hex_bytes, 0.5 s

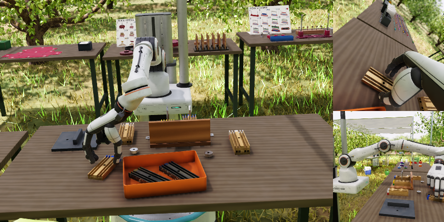R -250 624 1251, 0 100 0, -95 0 31, 65, tips 21 23 177, 33 110 178, 9 109 178, -14 57 94, -30 55 84. Base. Camera 667, -2 34 94, 100 5 0

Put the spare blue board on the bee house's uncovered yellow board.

8087FA8E58008008009828008448018007BB8008007B47FF800800800800800800800800800
